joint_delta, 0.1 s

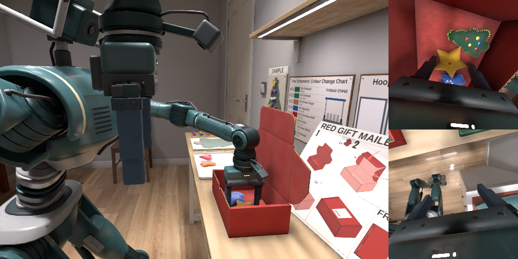R joints 32 116 -4 126 -54 99 -150, 258 -373 311, 0 0 -100, 0 -100 0, 110. L joints 78 -3 -90 57 79 -84 -31, 515 -57 27, 0 1 -100, -100 3 0, 77. Torso joints 359. Base. Camera 290 -640 398, 13 97 -22, 99 -13 -1

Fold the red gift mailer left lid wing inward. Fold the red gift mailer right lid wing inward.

R499500500500500500500460 L542507513521529466509500 B500500500
